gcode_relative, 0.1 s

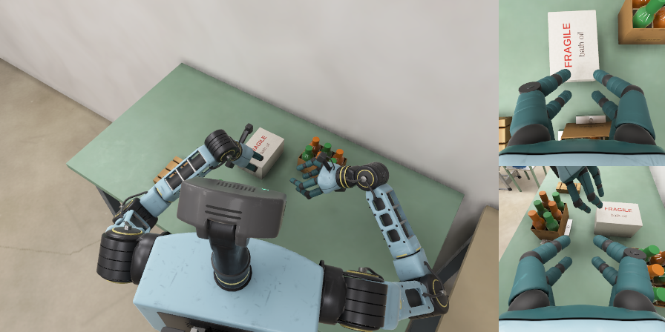R 466 -92 167, 21 79 -57, 97 -25 0, 31, tips 19 -24 131, 19 24 131, -19 23 131, -19 -24 131. L 547 77 117, 50 -23 -83, -43 -91 0, 30, tips 19 23 131, 19 -23 131, -19 -24 131, -19 24 131. Base. Camera -200 -96 1141, 57 13 -81, 20 -98 -2

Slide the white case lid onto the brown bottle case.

T2 G91 G1 X12.3 Y-1.1 Z1.5 A-1.0 B-2.4 C0.8 S30.2
